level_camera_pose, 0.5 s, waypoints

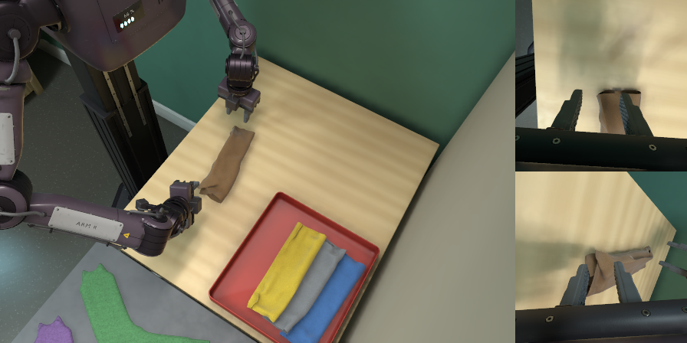R -145 1100 543, 21 68 70, 1 -72 69, 32. L -35 1096 798, -5 100 3, 88 5 -47, 47. Base. Camera 1957, 2 88 48, 100 -2 0
R464775386521568570501428569032 L491774450495600503588505453047 B500500500

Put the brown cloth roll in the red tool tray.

R465771385510578562475442578042 L493771449496600502589504455062
